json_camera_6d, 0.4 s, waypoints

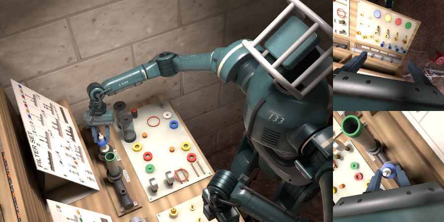R -262 114 1694, 4 90 44, -100 3 4, 39. L 147 310 1174, 5 62 78, 48 67 -57, 110. Base. Camera 1530, -5 -62 -78
{"right": {"position": [-0.262, 0.114, 1.694], "rotation": [-0.027, 0.440, -0.898, -0.999, 0.027, 0.043], "gripper": 0.039}, "left": {"position": [0.147, 0.310, 1.174], "rotation": [0.875, -0.404, 0.266, 0.481, 0.670, -0.566], "gripper": 0.110}, "base": [0.000, 0.000, 0.000]}

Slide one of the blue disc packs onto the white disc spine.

{"right": {"position": [-0.260, 0.140, 1.727], "rotation": [-0.026, 0.440, -0.898, -0.999, 0.026, 0.042], "gripper": 0.036}, "left": {"position": [0.147, 0.310, 1.175], "rotation": [0.875, -0.404, 0.266, 0.481, 0.670, -0.566], "gripper": 0.110}, "base": [0.000, 0.000, 0.000]}
